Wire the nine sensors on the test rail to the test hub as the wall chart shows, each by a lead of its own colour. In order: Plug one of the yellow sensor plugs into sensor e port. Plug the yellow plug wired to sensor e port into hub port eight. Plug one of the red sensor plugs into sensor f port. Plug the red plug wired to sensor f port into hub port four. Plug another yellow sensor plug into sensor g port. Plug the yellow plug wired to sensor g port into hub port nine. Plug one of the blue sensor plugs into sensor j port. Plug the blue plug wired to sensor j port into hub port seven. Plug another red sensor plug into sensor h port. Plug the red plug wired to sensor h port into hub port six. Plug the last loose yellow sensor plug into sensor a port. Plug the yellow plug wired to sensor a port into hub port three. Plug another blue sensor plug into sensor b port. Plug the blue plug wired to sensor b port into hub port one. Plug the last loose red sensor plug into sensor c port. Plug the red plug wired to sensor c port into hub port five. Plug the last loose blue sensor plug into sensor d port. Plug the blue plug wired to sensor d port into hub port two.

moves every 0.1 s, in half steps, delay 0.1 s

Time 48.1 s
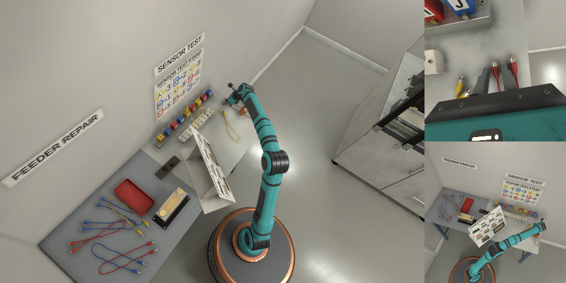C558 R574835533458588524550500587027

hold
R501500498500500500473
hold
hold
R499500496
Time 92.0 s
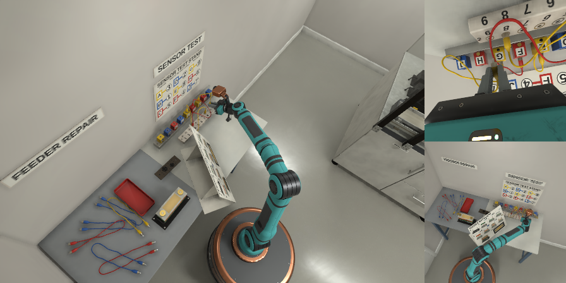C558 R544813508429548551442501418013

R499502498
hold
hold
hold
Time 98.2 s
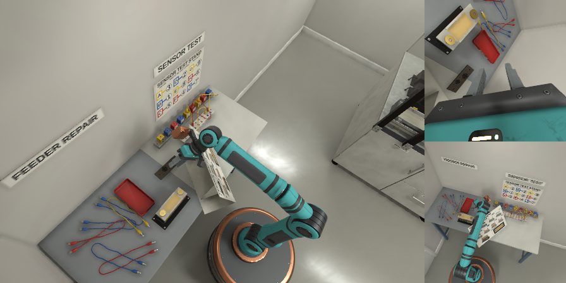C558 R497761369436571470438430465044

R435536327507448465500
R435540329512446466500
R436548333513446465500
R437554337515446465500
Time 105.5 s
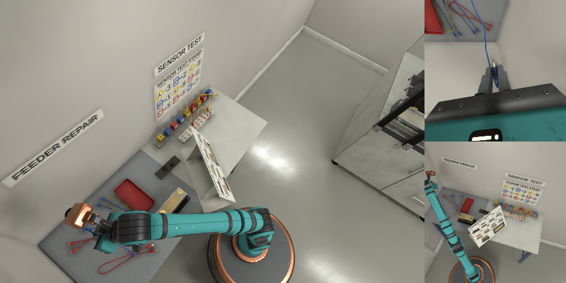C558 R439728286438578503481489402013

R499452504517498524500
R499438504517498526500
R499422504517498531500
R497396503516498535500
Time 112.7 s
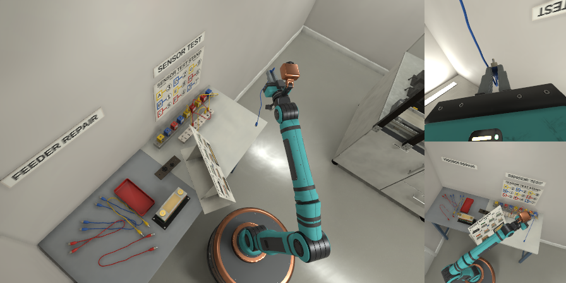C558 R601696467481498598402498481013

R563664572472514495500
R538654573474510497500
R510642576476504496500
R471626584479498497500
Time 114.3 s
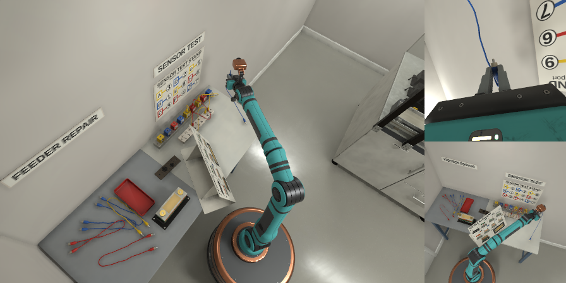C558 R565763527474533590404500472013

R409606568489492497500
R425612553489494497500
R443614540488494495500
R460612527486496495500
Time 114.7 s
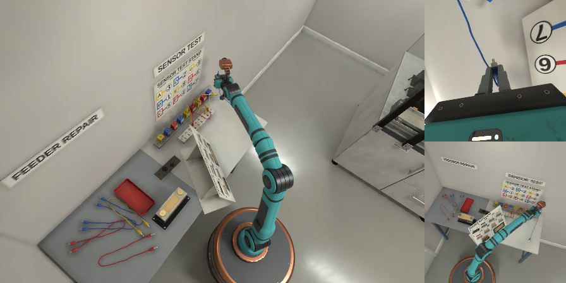C558 R550779539470539587405500468013

R474608517486498495500
R484592509488498495500
R492574502491500496500
R496548499
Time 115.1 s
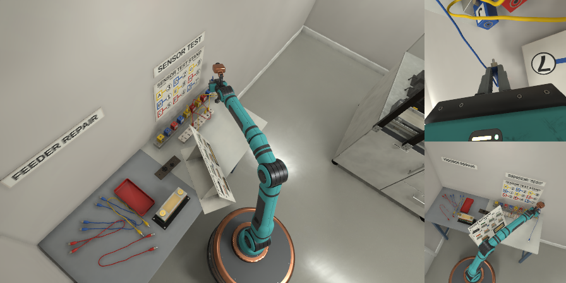C558 R545796543470546584406500466012

R497530497496500499500
hold
hold
hold
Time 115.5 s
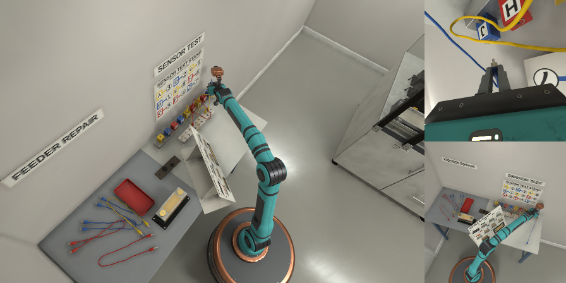C558 R544803543470548582406500466012

R501496498
hold
hold
hold
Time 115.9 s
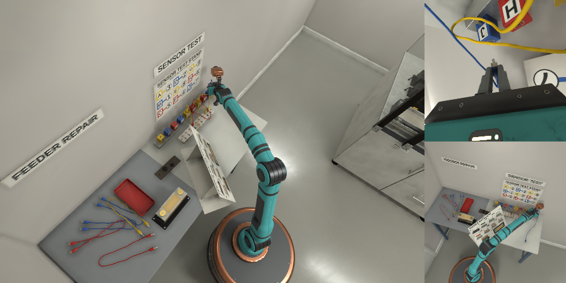C558 R544803543470548582406499466012

hold
R499496496
R498496494
hold
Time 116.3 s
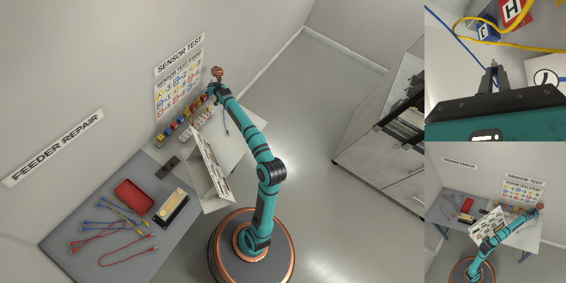C558 R544803543470548582406500466012

hold
hold
hold
hold
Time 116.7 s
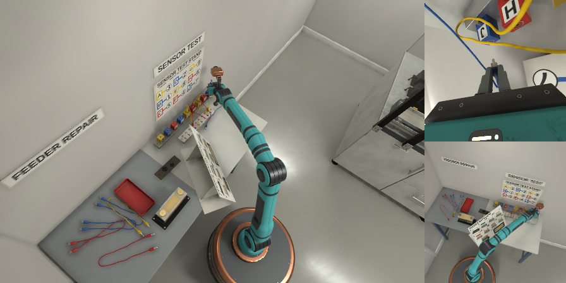C558 R544803543470548582406500466012

hold
hold
hold
hold
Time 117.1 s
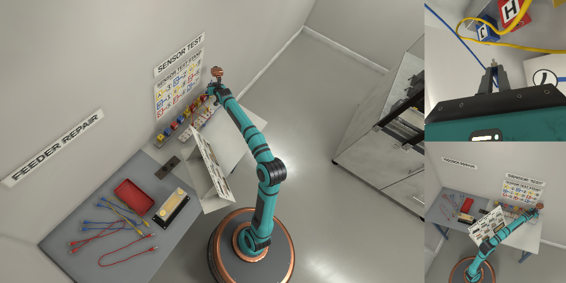C558 R544803543470548582406500466012

hold
hold
hold
hold
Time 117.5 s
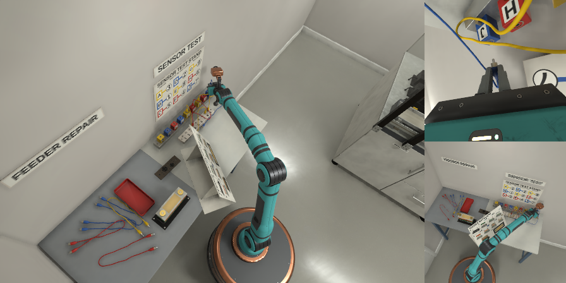C558 R544803543470548582406500466012

hold
hold
hold
hold
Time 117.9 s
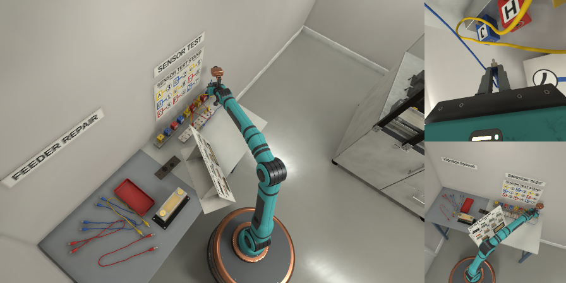C558 R544803543470548582406500466012

hold
hold
hold
hold
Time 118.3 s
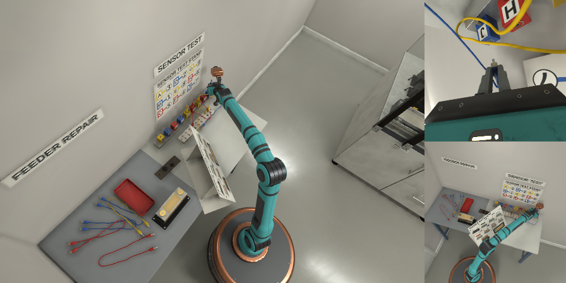C558 R544803543470548582406500466012

R499508498
R499520498
R498530499
R499534498
R499530498
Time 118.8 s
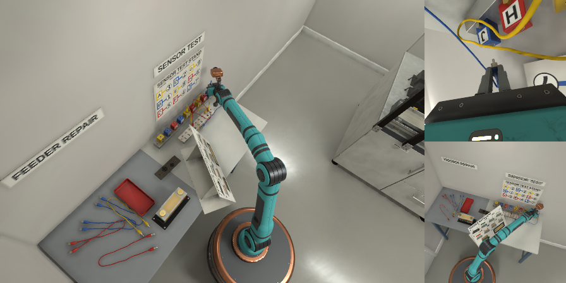C558 R544805543470548582406500466012

R501528498
R501522498
R501518498
R499514498
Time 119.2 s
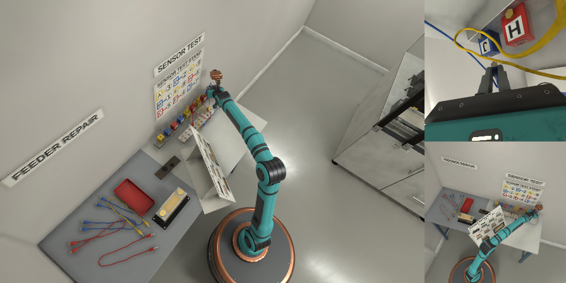C558 R544811543470548582406499466012

R499514496
R499514496
R499518496
R499522498
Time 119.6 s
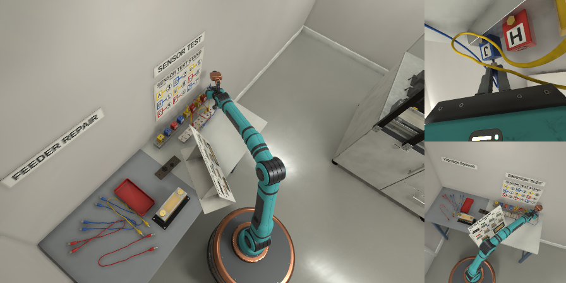C558 R544813543470548583406500466012

R500524500
hold
hold
R500510500
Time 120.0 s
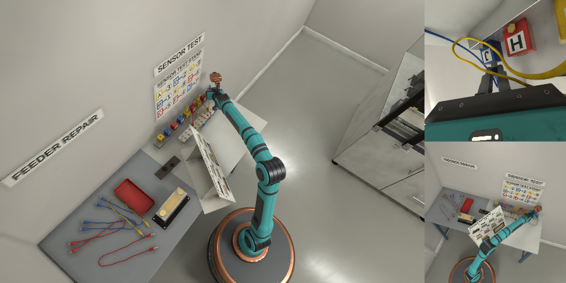C558 R544815543470548583406499466012

hold
hold
R500504500498500499515
R500500500498500499509
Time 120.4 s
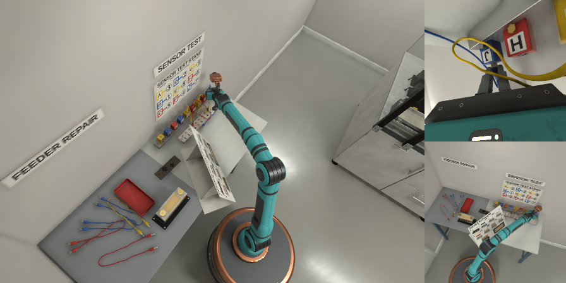C558 R544815543470547583406499466012

R502492493
R507476481
R512466468
R514458459
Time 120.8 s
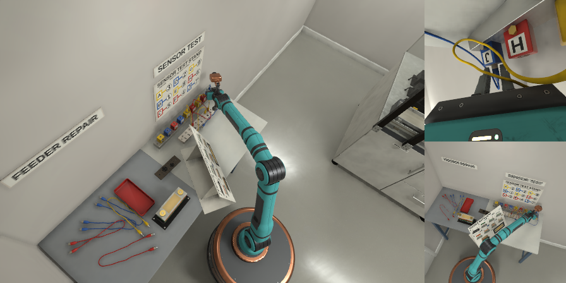C558 R544815543470548582406500466021

R518442452497504505500
R522430444490510509500
R525432448476518517500
R526446451458526522497
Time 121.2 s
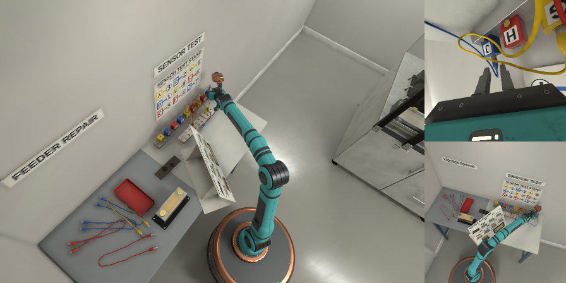C558 R547808536471549582405498468021

R528474457446532523500
R531498461440536522500
R533516460437538521500
R531526463435540520500
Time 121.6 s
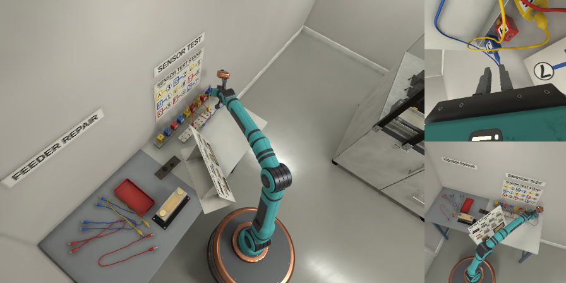C558 R551803530476564573403481484018

R531530463434540516500
R529534463433540514500
R529536463435540511500
R527536464434540508500
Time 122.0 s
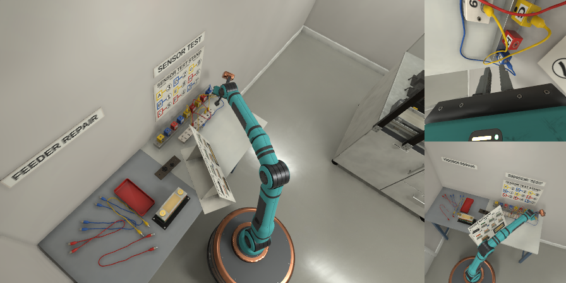C558 R555806525480581555405471509018

R526536464433540506500
R520538468433538504500
R517540471434536501500
R514542474435534499500
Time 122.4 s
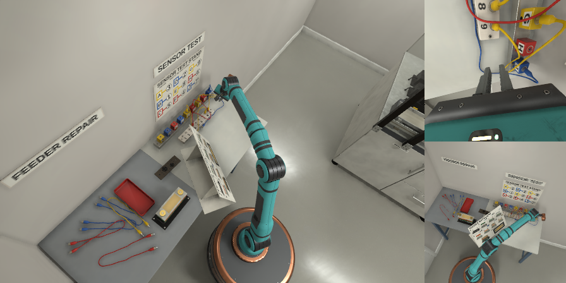C558 R559813519485596525412476541018

R509550479441528497500
R505556482449522495500
R503556487464514495500
R502548491476508496500
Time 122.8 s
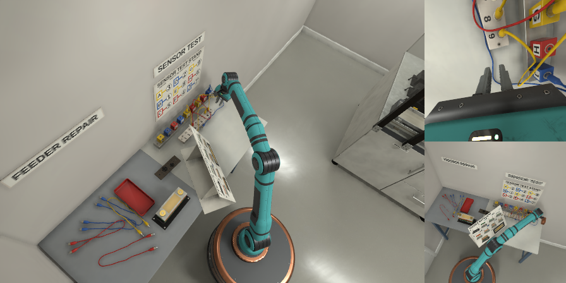C558 R561820516487599497421492560018

R502532493489502497500
R501518496
R501508498
hold
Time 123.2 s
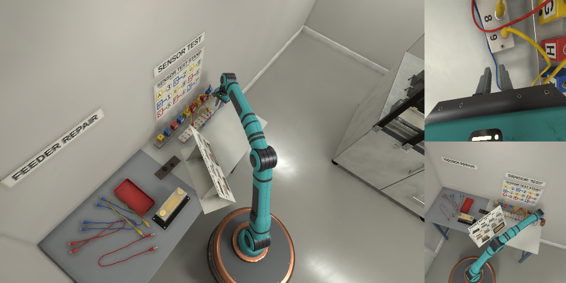C558 R561827515488598487423499563018

hold
hold
hold
R499508498
R499520498
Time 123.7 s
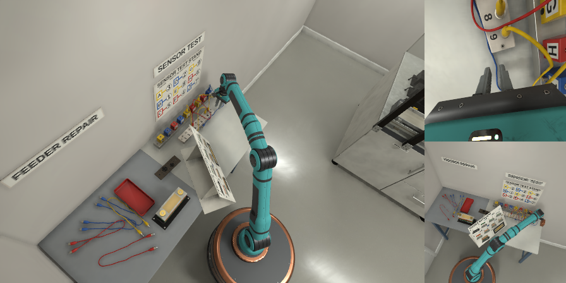C558 R561828515489598487422500563018

R499530498
R501534498
R501530496
R501524496
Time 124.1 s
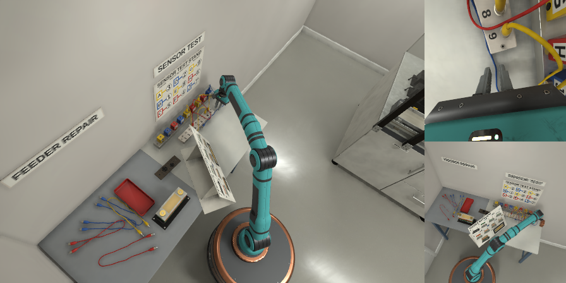C558 R561832516489598487422500563018

R499516498500500500500
R499512498
R501506496
R504502491500498500500
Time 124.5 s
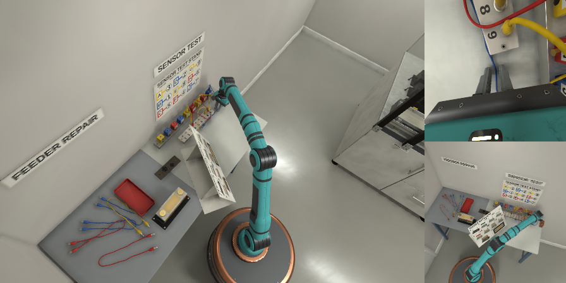C558 R561835515489598487422500563018

R509498481500496500500
R515496471500494500500
R521496461500490500500
R524494450500488500500
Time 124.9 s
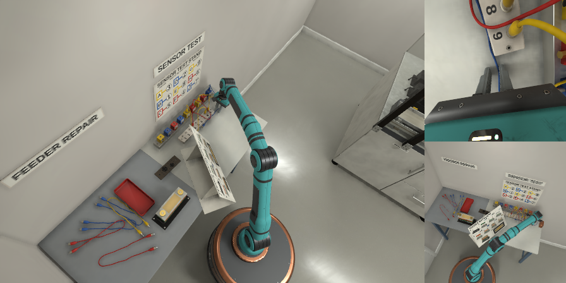C558 R562836514489598486421500562018

R524494444500486500500
R525496437498486501500
R519496433493486504500
R512496430486486508500
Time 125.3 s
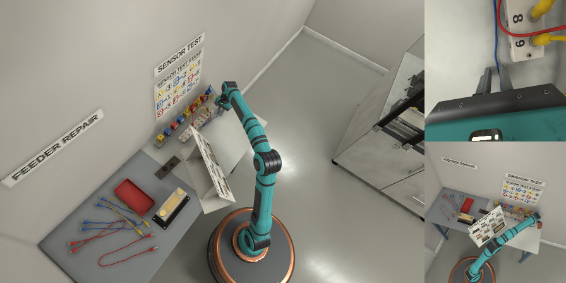C558 R566836505490598485417500556018

R500494432480486512500
R490494432477486514500
R482494434475486515500
R478494433473486516500
